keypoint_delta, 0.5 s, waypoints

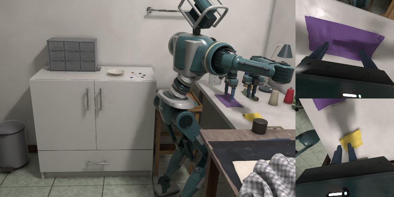R 633 525 1517, 0 100 0, 100 0 7, 19. L 587 612 1769, 0 100 -1, -10 1 99, 96. Base. Camera 1416, 1 35 94, 100 -4 0

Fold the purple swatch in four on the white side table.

R500500500 L501519498499501501499501501 B500500500
